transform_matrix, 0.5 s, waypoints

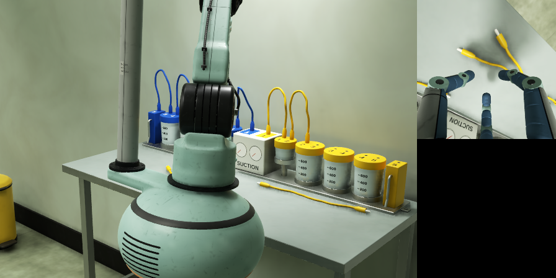R 355 282 83, 0 -4 -100, -12 99 -4, 51, tips 0 -33 146, 29 17 147, -29 17 146. Base. Camera -969 -860 676, 72 64 -27, 67 -75 0
matrix: -0.992 -0.124 -0.004 0.355 -0.123 0.991 -0.043 0.282 0.009 -0.042 -0.999 0.083; gripper: 0.051; thumb: 0.000 -0.033 0.146; index: 0.029 0.017 0.147; middle: -0.029 0.017 0.146
base: 0.000 0.000 0.000

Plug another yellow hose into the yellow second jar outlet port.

matrix: -0.992 -0.124 -0.004 0.355 -0.123 0.991 -0.043 0.283 0.009 -0.043 -0.999 0.083; thumb: 0.000 -0.033 0.147; middle: -0.030 0.017 0.146
base: 0.000 -0.048 0.000
